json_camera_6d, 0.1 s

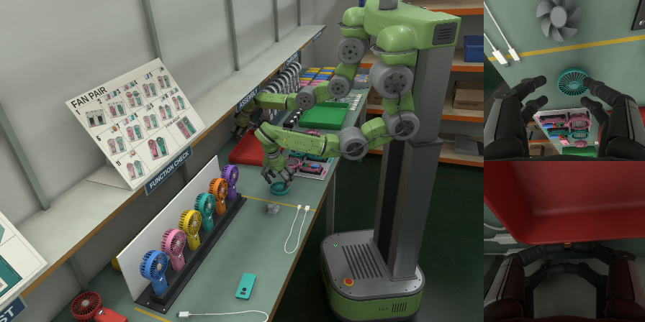R -27 -144 2005, -29 71 64, -43 50 -75, 6, tips 18 -6 129, 18 16 129, -18 6 130, -18 -6 130. L 153 80 1452, 24 70 67, -82 -22 53, 56, tips 18 36 146, 18 -36 147, -18 -36 147, -18 36 147. Base. Camera 913, -10 -85 -51
{"right": {"position": [-0.027, -0.144, 2.005], "rotation": [0.855, 0.495, -0.155, -0.428, 0.502, -0.752], "gripper": 0.006, "thumb": [0.018, -0.006, 0.129], "index": [0.018, 0.016, 0.129], "middle": [-0.018, 0.006, 0.130], "ring": [-0.018, -0.006, 0.130]}, "left": {"position": [0.153, 0.080, 1.452], "rotation": [-0.523, 0.676, -0.518, -0.816, -0.224, 0.532], "gripper": 0.056, "thumb": [0.018, 0.036, 0.146], "index": [0.018, -0.036, 0.147], "middle": [-0.018, -0.036, 0.147], "ring": [-0.018, 0.036, 0.147]}, "base": [0.000, 0.000, 0.000]}

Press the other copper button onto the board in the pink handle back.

{"right": {"position": [-0.027, -0.153, 2.000], "rotation": [0.845, 0.511, -0.160, -0.443, 0.501, -0.744], "gripper": 0.000, "thumb": [0.018, -0.004, 0.128], "index": [0.018, 0.012, 0.127], "middle": [-0.018, 0.000, 0.126], "ring": [-0.018, 0.000, 0.126]}, "left": {"position": [0.153, 0.080, 1.452], "rotation": [-0.523, 0.677, -0.518, -0.816, -0.224, 0.532], "gripper": 0.056, "thumb": [0.018, 0.036, 0.147], "index": [0.018, -0.036, 0.147], "middle": [-0.018, -0.036, 0.147], "ring": [-0.018, 0.036, 0.147]}, "base": [0.000, 0.000, 0.000]}
